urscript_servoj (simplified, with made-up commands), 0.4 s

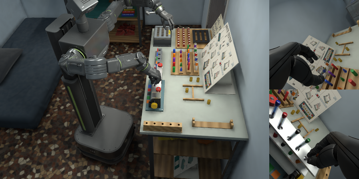R joints 122 27 -124 118 68 -50 74, 488 -37 188, 1 -9 -100, 90 43 -3, 0, tips 12 31 105, 19 41 105, 5 47 105, -8 34 51, -18 34 46. L joints 105 102 -91 122 100 -47 -7, 444 371 287, 31 -14 -94, -85 40 -34, 39, tips 12 -14 104, 20 -65 105, 5 -65 105, -8 -34 55, -18 -33 50. Torso joints 701. Base. Camera 831 -978 1190, -31 62 -72, 92 38 -7
right: servoj([2.1217, 0.4646, -2.1646, 2.0561, 1.1819, -0.8671, 1.2991])
right: rq_move(255)
right: set_thumb([0.012, 0.031, 0.105])
right: set_index([0.019, 0.041, 0.105])
right: set_middle([0.005, 0.047, 0.105])
right: set_ring([-0.008, 0.034, 0.051])
right: set_little([-0.018, 0.034, 0.046])
left: servoj([1.8305, 1.7796, -1.5821, 2.1245, 1.7504, -0.8176, -0.1150])
left: rq_move(133)
left: set_thumb([0.012, -0.014, 0.104])
left: set_index([0.020, -0.065, 0.105])
left: set_middle([0.005, -0.065, 0.105])
left: set_ring([-0.008, -0.034, 0.055])
left: set_little([-0.018, -0.033, 0.050])
set_torso([0.701])
set_base([0.000, 0.000, 0.0000])

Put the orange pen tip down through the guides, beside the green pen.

right: servoj([2.1592, 0.4739, -2.1465, 2.0520, 1.2474, -0.8757, 1.2532])
right: rq_move(239)
right: set_thumb([0.012, 0.028, 0.105])
right: set_index([0.020, 0.045, 0.106])
right: set_middle([0.005, 0.050, 0.105])
left: servoj([1.6997, 1.4742, -1.6819, 1.9585, 1.6402, -0.6865, -0.0718])
left: rq_move(189)
left: set_thumb([0.013, -0.022, 0.103])
left: set_index([0.019, -0.060, 0.105])
left: set_middle([0.005, -0.061, 0.104])
left: set_little([-0.018, -0.033, 0.049])
set_base([0.000, 0.000, -0.0001])
